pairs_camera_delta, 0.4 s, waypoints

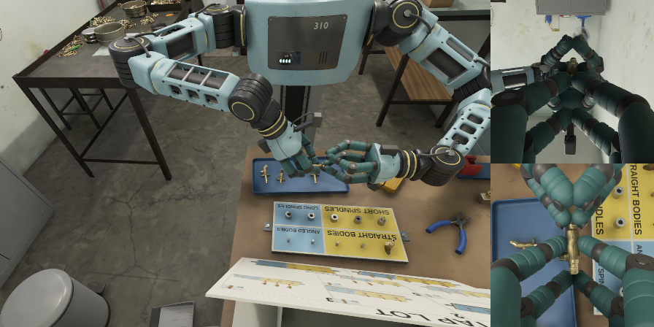R 143 10 604, 60 59 53, -11 72 -68, 7, tips 19 -11 131, 19 12 131, -19 6 131, -19 -6 130. L 188 -5 579, -99 -5 12, -11 74 -67, 0, tips 19 7 131, 19 -8 131, -19 -6 130, -19 6 130. Base. Camera 567, -6 -67 -74

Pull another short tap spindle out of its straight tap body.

R: position x=+0 y=+0 z=+0 grip=-7 thumb thumb_x=+0 thumb_y=+12 thumb_z=-5 index index_x=+0 index_y=-18 index_z=-8 middle middle_x=+0 middle_y=-16 middle_z=-8 ring ring_x=+0 ring_y=+15 ring_z=-8 | L: position x=+0 y=+0 z=+0 grip=+5 thumb thumb_x=+0 thumb_y=+5 thumb_z=+0 index index_x=+0 index_y=-5 index_z=+0 middle middle_x=+0 middle_y=-5 middle_z=+0 ring ring_x=+0 ring_y=+5 ring_z=+0 | base forward=+0 left=+0 turn_left=+0.0
